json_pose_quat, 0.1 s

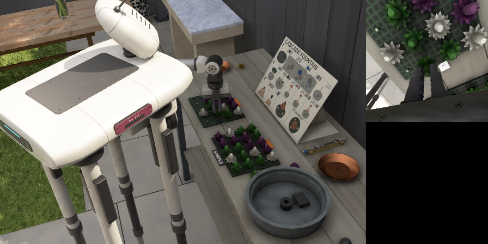R 582 28 887, 0 0 -100, 69 -73 0, 12. Base. Camera -524 -981 1959, 53 60 -60, 69 -72 -10
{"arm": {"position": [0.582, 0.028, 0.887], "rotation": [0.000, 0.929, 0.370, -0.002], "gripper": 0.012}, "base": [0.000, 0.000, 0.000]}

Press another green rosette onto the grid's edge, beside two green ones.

{"arm": {"position": [0.582, 0.029, 0.879], "gripper": 0.000}}
